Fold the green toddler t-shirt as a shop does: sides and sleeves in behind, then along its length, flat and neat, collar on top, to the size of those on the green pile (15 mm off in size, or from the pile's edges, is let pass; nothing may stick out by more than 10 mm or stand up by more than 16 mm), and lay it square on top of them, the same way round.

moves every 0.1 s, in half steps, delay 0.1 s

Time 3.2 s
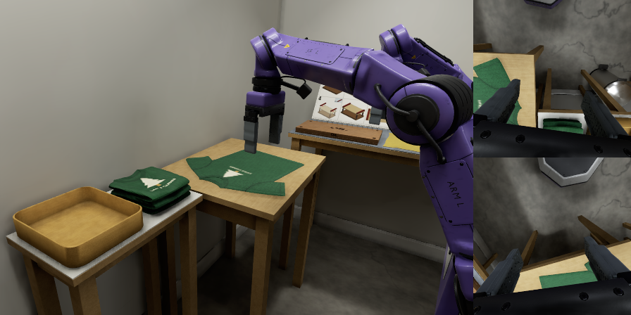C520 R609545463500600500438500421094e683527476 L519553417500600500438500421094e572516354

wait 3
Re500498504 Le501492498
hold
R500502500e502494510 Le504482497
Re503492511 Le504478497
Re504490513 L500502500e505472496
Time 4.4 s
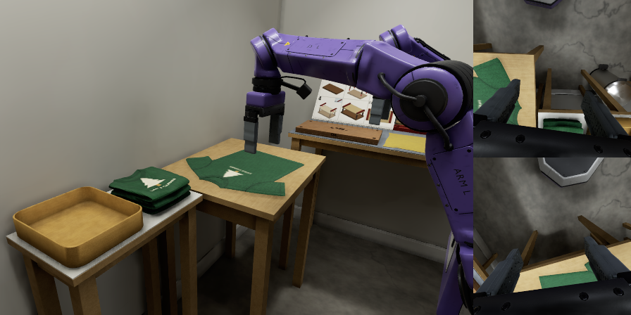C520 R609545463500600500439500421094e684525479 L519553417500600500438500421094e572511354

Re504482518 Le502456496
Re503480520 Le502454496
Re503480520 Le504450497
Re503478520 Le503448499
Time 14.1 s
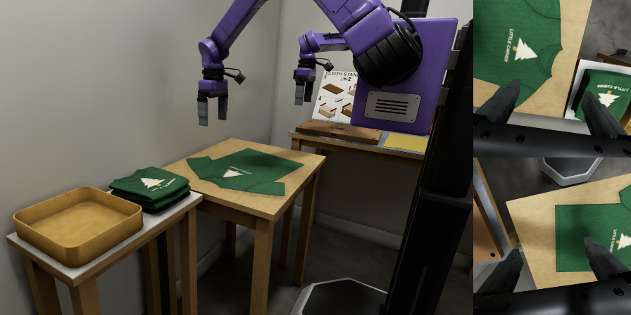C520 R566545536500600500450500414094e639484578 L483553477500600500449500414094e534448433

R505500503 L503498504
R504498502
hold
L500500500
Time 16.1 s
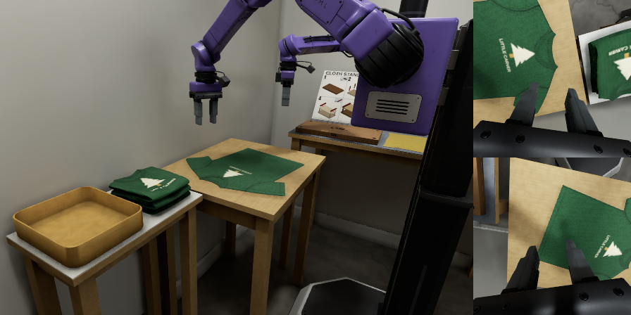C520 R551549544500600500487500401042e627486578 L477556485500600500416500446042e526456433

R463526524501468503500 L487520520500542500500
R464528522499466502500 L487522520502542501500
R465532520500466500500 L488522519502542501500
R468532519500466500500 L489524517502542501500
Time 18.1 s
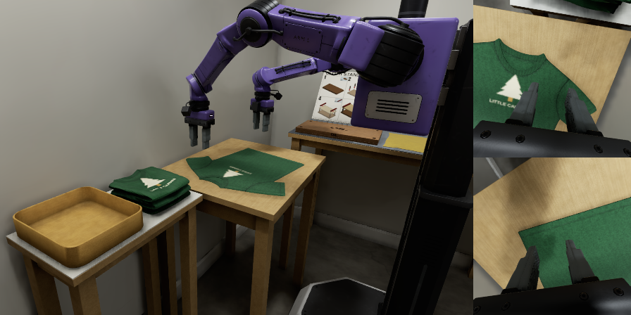C520 R529580559500600499570499429042e609504575 L471581495500600500417500555042e515482437

R487562511502484501500 L499556502500520500500
R489566508 L500562500
R492566507 L500564500
R494556503 L500556500
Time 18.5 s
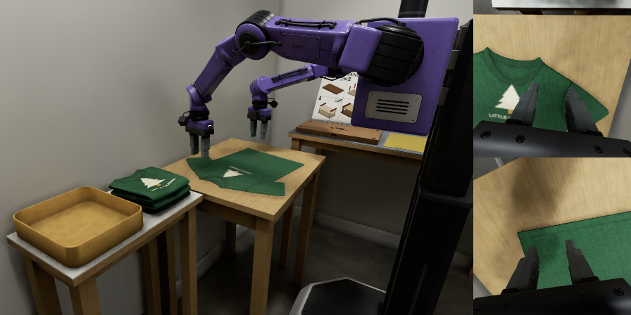C520 R527590561500600500576500435042e607509573 L471590495501600500423501564042e514489438

R496544503 L500546500
R498528504 L500528500502500501500
hold
hold
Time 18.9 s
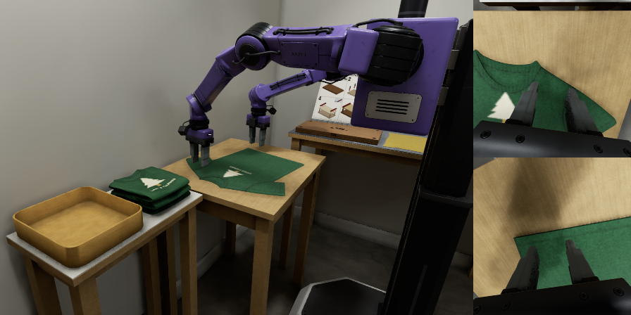C520 R527597561500600500577500436042e605512572 L471596495500600500424500564042e514496439

L501502498
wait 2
R501502498 L500502500
R501504498 L500504500
R500508500 L502508501
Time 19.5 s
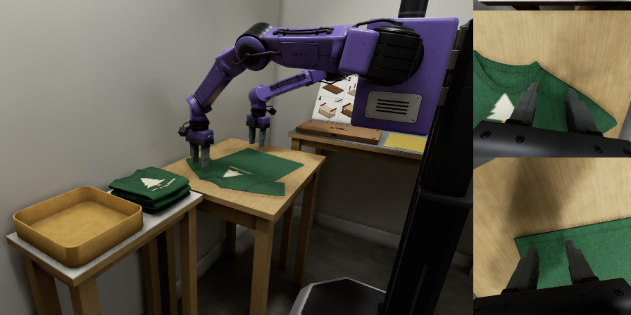C520 R526597561500600500577500436042e604513571 L471597495500600500423500564042e514496439

R500512500 L502512501
R500514500 L500514500
R502518501 L500518500
R502518501 L500518500
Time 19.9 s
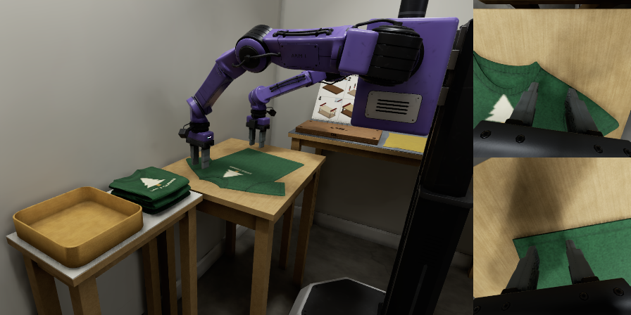C520 R526599561500600500577500436042e604513571 L471599495500600500424500564042e514497440

R502520501e502516496 L500520500
R500520500 L500520500
R500520500 L500520500
R500520500 L500520500
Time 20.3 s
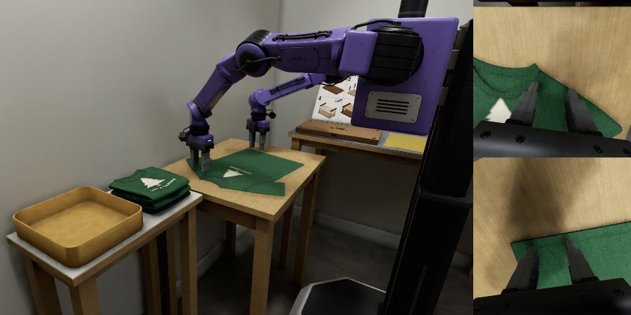C520 R527602561500600500576500436042e604515571 L471601495500600500424500564042e514500440

R500518500 L500520500
R500518500 L499518502
R502516501 L502518501
R502514501 L502514501
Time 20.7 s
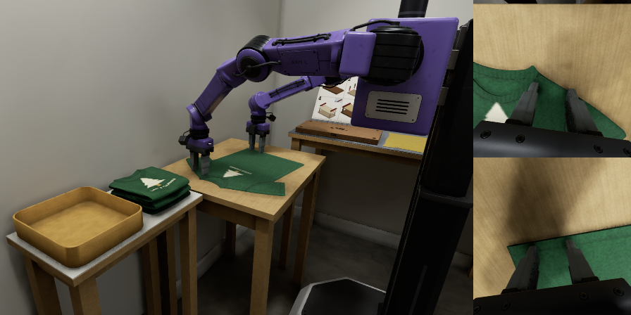C520 R527605561500600500577500436042e603517570 L471605495500600500423500564042e515503441

R500510500 L500510500
hold
hold
hold
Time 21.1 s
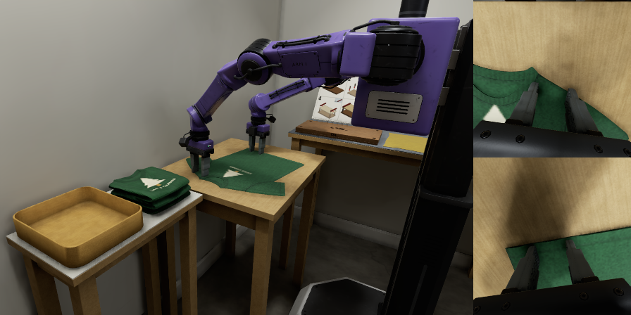C520 R527606561500600501577500436042e603517569 L471606495500600500423500564042e515505441

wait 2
R502506501498500499497 L500506500500500500497
hold
R502506501498500499497 L500506500500500500497
R499506502500500500497
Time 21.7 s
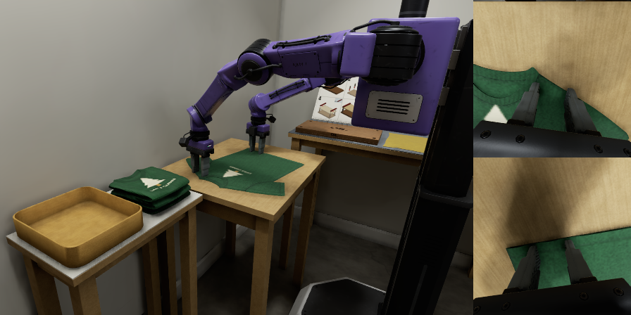C520 R527606561500600500577500436039e603517569 L471606495500600500424500564039e515505441

L500506500500500500497
R499506502500500500497
L500506500500500500497
R502506501500500500497
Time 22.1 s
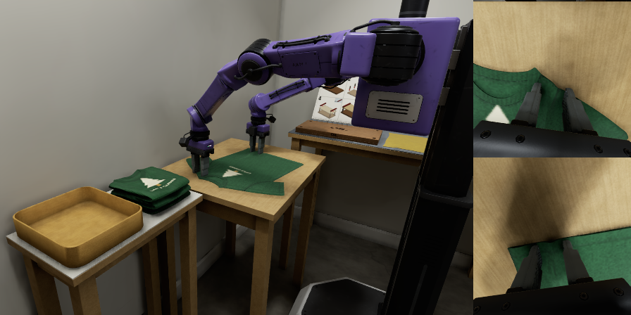C520 R527606561500600500577500436034e603517569 L471606495500600500424500564034e515505441

L500506500500500500497
R502506501500500500497
L500506500500500500497
R499506502499500497497
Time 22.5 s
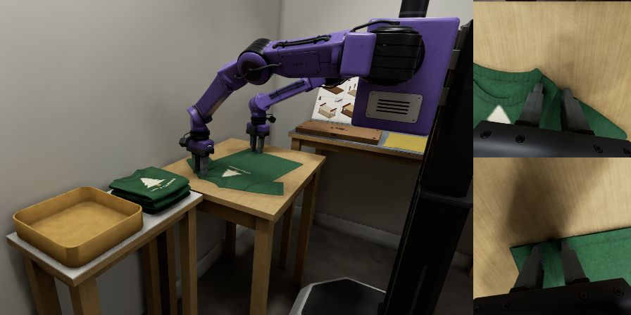C520 R527606561500600500577501436029e603517570 L471606495500600500424500564029e515505441

L497506501500500500497
R499506502500500500497
R500506500500500500500 L499506502500500500497
R502506501500500500497 L500506500
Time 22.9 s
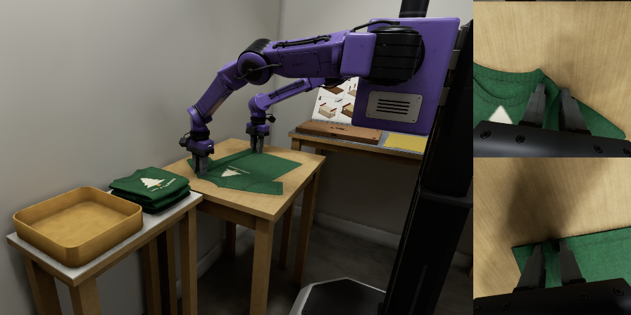C520 R527606561500600500577500436024e603517569 L471606495500600500424500564023e515505441

L500506500500500500497
R502506501500500500497
L500506500500500500497
R499506502500500500497
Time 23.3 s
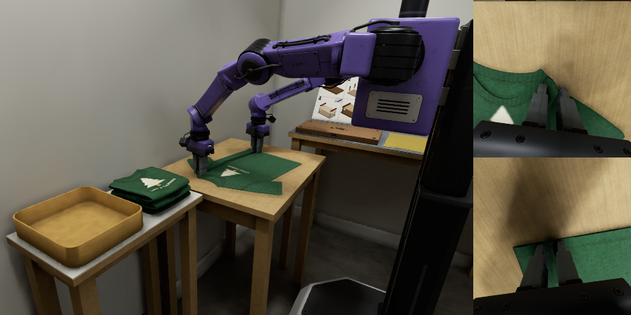C520 R527606561500600500577500436019e603517569 L471606495500600500424500564018e515505441

L498506499500500500497
R499506502498500499497
L498506499500500500497
R502506501500500500497
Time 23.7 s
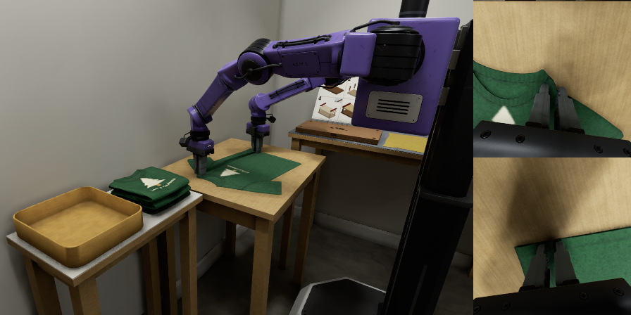C520 R527606561500600500577500436014e603517569 L471606495500600500424500565013e515505441

L500506500500500500497
R502506501501500498497
L500506500500500500497
R502506501501500498497
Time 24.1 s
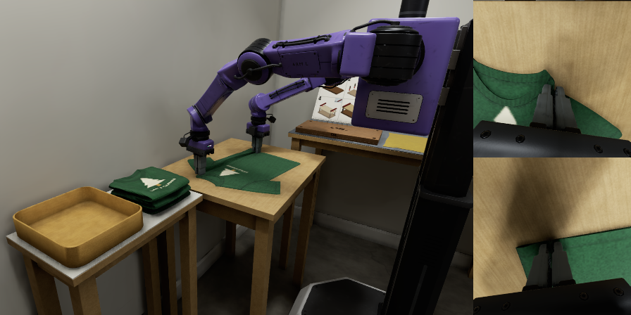C520 R527606561500600500577501436009e603517570 L471606495500600500424500564007e515505441

hold
R499506502500500500500
hold
L500506500498500499507
hold
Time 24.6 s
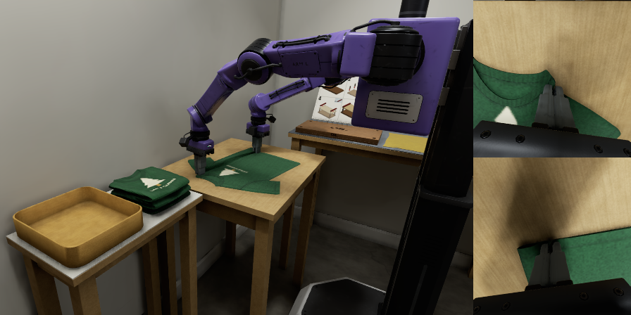C520 R527606561500600500577500436005e603517569 L471606495500600501424499564004e515505441

hold
hold
hold
L500504500
hold
R501504503
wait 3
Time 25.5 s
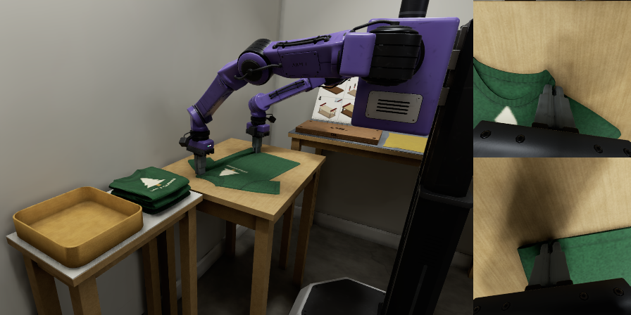C520 R527606561500600500577500436005e603517569 L471606495500600500424500565004e516505441

R501500503500500500497 L500500500500500500504
R501494503 L499494497
R501484503 L499484497
R500472500500500500504 L499472497
R500462500e507486508 L498462499
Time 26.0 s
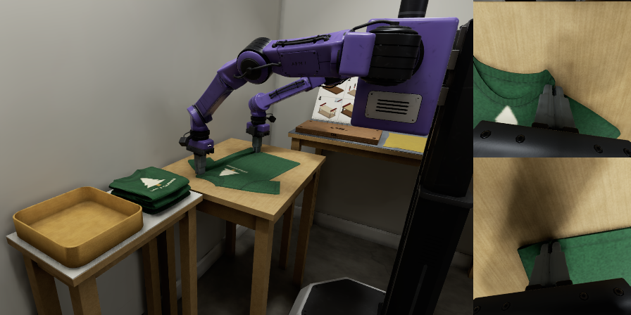C520 R527605562500600500577500436004e603516570 L471605495500600500424500565004e515504441

R500456500e509484509 L501456498
R500454500502498501500e511482510 L498454499502498501500
R499454502503498504500e512480511 L498452499503498504500
R497452501503498504500e511478510 L499452497504498505500
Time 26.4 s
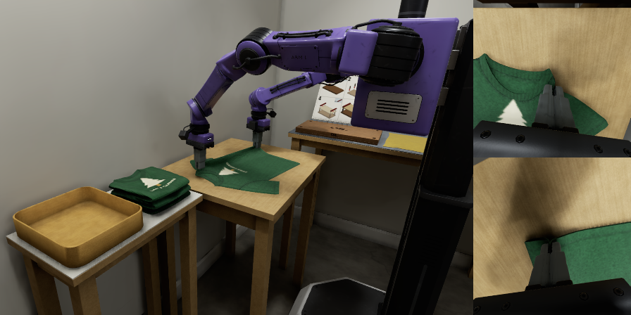C520 R527599562500600500577500436004e605514571 L471599495500600500423500564004e514498440

R496452500503498504500e513480509 L500452496504498505500
R496452500504498505500 L500452496504498505500
R495452502504496505500 L498452495503498504500
R494452499504496505500 L498452495503498504500
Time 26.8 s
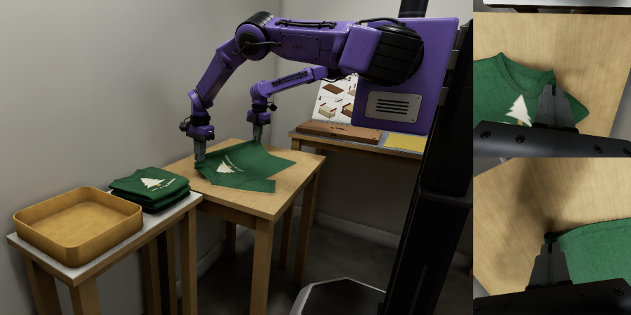C520 R526591562497600502577503437004e607511573 L470591494497600503423496563004e514489438

R493452501 L498452495503496504500
R493452501504498505500 L499452493504496505500
R491454500504498505500 L499454493
R491456500504498505500 L499456493503498504500
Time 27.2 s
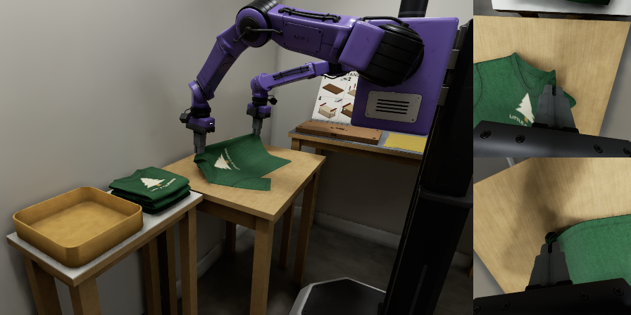C520 R525584562495600504578506438004e607507574 L470584494495600504422493562004e514481436

R491460500503498504500e507488504 L501460494503498504500
R493468501503498504500 L501468494
R494476499 L500476496501498503500
hold
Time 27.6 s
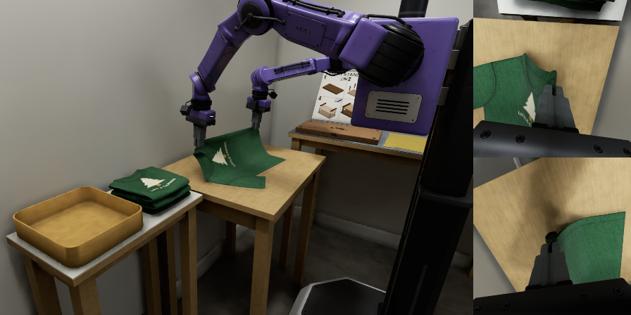C520 R524577562493600506579509439004e608505574 L470577493493600506421491561004e515475433

hold
hold
hold
hold
hold
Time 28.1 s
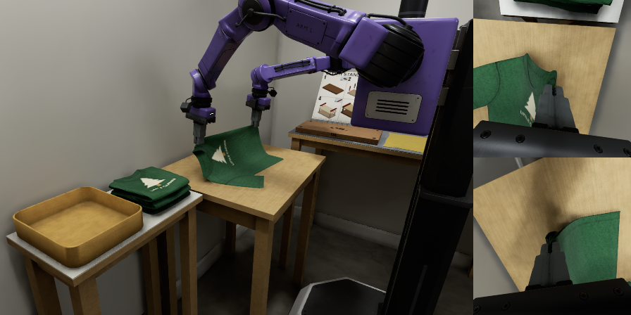C520 R523576562492599507579510439004e608504574 L470576492492600506421490560004e515474433

hold
R500494500 L499494497502500501500
R498488499 L499488497
R496478500501498503500 L497476496501500503500
R496468500 L497468496501498503500
R493460501503496504500 L495460497503498504500
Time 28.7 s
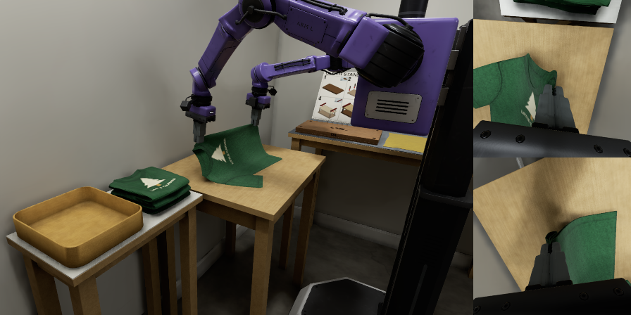C520 R523574562491599507579511440004e608503574 L470574492491599507421489560004e515473432

R490454502 L495456497503498504500
R487452503503496504500 L493452496503498504500
R486452502503496504500e498486499 L493450496503496504500
R484452501e496488498 L490450497503496504500e505474482
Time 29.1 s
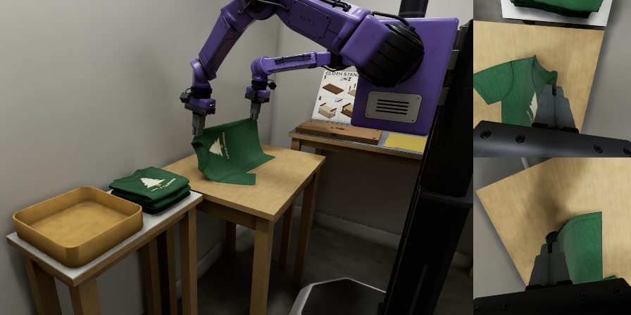C520 R521567562490599508580513441004e608500575 L469567492489599508421487559004e517468430

R486452502503498504500 L492452498503496504500
R485452503503498504500 L489452499
R482452504504496505500 L490454497503498504500
R481452506 L489452499503498504500
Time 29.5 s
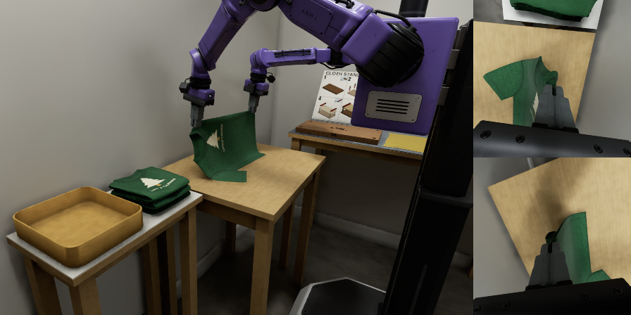C520 R519559563488599509580515443004e608498574 L468559492488599509420485557004e517464428

R480452503503496504500 L489452499503496504500
R479452505503498504500 L489454499503496504500
R481454506504496505500 L489454499503496504500
R481456506e489492494 L489456499503496504500
